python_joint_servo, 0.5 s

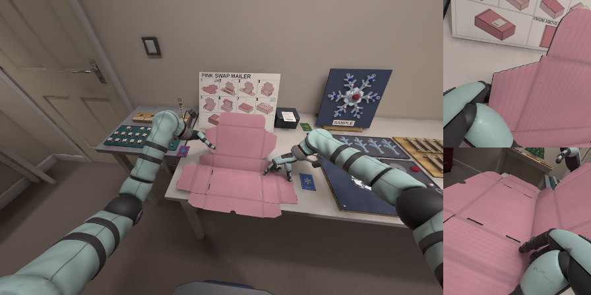R joints 68 46 -59 61 142 -86 -30, 549 -173 10, -33 8 -94, 22 98 0, 62, tips 14 -12 103, 14 89 104, 5 37 63. L joints 53 20 -3 80 88 -107 96, 607 94 112, -25 -82 -51, -82 -10 56, 62, tips 13 -2 104, 18 -76 105, 4 -76 105. Torso joints 192. Base. Camera 179 9 534, 70 8 -71, 10 -99 -2
right.servo_j([1.183, 0.807, -1.032, 1.061, 2.473, -1.508, -0.527])
right.gripper.move(0.062)
right.move_thumb(0.014, -0.012, 0.103)
right.move_index(0.014, 0.089, 0.104)
right.move_middle(0.005, 0.037, 0.063)
left.servo_j([0.921, 0.347, -0.049, 1.404, 1.533, -1.874, 1.674])
left.gripper.move(0.062)
left.move_thumb(0.013, -0.002, 0.104)
left.move_index(0.018, -0.076, 0.105)
left.move_middle(0.004, -0.076, 0.105)
torso.move(0.192)
base.move(0.000, 0.000, 0.000)

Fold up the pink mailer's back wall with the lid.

right.servo_j([1.175, 0.796, -1.034, 1.046, 2.467, -1.503, -0.540])
right.gripper.move(0.047)
right.move_thumb(0.009, -0.007, 0.104)
right.move_index(0.012, 0.089, 0.104)
left.servo_j([0.882, 0.361, -0.028, 1.423, 1.652, -1.893, 1.309])
